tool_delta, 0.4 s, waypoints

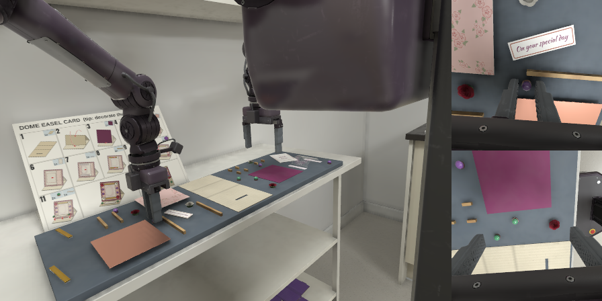R 96 194 801, 0 100 0, 65 0 -76, 110. L -194 286 584, 0 100 0, 65 0 -76, 21. Base. Camera 1221, -2 24 97, 100 8 0

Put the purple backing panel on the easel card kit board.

R500500499 L500500503500500500500 B500500500
